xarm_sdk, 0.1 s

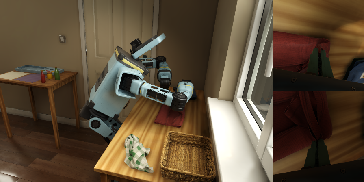R 539 -90 835, 17 38 -91, 36 84 42, 3. L 393 -28 834, 17 39 -91, 37 83 42, 4. Base. Camera -90 -1488 1508, 15 92 -37, 99 -15 3
right.set_servo_cartesian([538.9, -90.5, 834.9, 155.3, 0.2, 156.9])
right.set_gripper_position(27)
left.set_servo_cartesian([392.9, -27.5, 834.0, 155.0, 0.0, 155.7])
left.set_gripper_position(29)
base.move(0.0, 0.0, 0.0)

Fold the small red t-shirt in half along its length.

right.set_servo_cartesian([538.7, -90.3, 834.7, 155.3, 0.2, 156.8])
right.set_gripper_position(7)
left.set_servo_cartesian([393.0, -27.3, 834.1, 154.9, -0.1, 155.7])
left.set_gripper_position(16)
base.move(-2.2, -3.7, 0.0)
